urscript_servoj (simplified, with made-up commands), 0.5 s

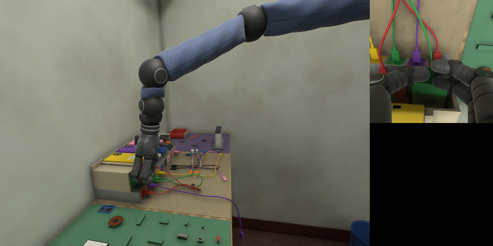R joints 91 7 -116 73 -60 0 51, 911 73 868, 18 4 -98, -28 96 -1, 2, tips 0 -14 159, 15 8 161, -15 13 161. Torso joints 789. Base. Camera 495 499 1200, 49 -84 -23, -87 -49 -5
servoj([1.5963, 0.1260, -2.0219, 1.2695, -1.0415, -0.0022, 0.8887])
rq_move(251)
set_thumb([0.000, -0.014, 0.159])
set_index([0.015, 0.008, 0.161])
set_middle([-0.015, 0.013, 0.161])
set_torso([0.789])
set_base([0.000, 0.000, 0.0000])

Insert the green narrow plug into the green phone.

servoj([1.5976, 0.1269, -2.0209, 1.2706, -1.0411, -0.0013, 0.8882])
rq_move(224)
set_thumb([0.000, -0.021, 0.159])
set_index([0.015, 0.020, 0.160])
set_middle([-0.015, 0.020, 0.159])
set_base([0.000, 0.000, -0.0005])
